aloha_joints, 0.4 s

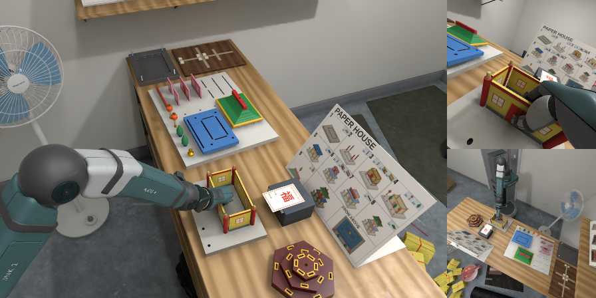R joints 53 41 104 -6 27, 457 -478 62, 29 7 -96, 27 -96 1, 3, tips 15 37 125, 24 56 125, 7 55 126. Torso joints 611. Base. Camera -142 -441 928, 69 -6 -72, -8 -100 1
[0.924, 0.723, 1.809, -0.103, 0.468, 0.03, 0.015, 0.037, 0.125, 0.024, 0.056, 0.125, 0.007, 0.055, 0.126, 0.611, 0.000, 0.000, 0.000]

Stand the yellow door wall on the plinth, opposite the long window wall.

[0.923, 0.728, 1.808, -0.108, 0.468, 0.08, 0.015, 0.034, 0.125, 0.024, 0.059, 0.125, 0.007, 0.058, 0.126, 0.611, 0.000, 0.000, 0.000]
